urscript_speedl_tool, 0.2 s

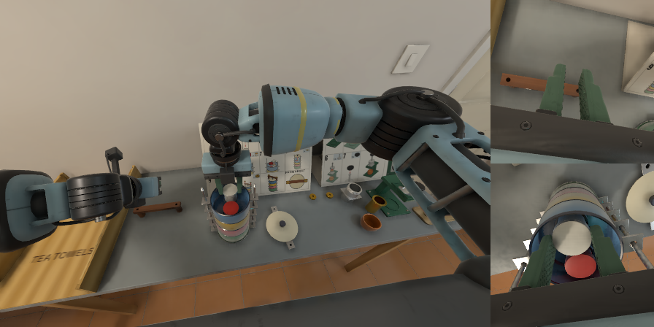R -43 376 277, 0 100 0, 100 0 9, 41. L -280 396 305, -9 74 67, 99 1 12, 17. Base. Head -7 45. Camera 568, 0 71 71, 100 0 0

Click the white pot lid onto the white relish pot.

speedl(in_tool([0.001, 0.000, 0.031, 0.00, 0.00, 0.00]), a=5) # right
rq_move(184) # right
speedl(in_tool([0.000, 0.000, 0.000, 0.00, 0.00, 0.00]), a=5) # left
rq_move(215) # left
set_base([0.000, 0.000, 0.00])
set_head([0.00, 0.00])
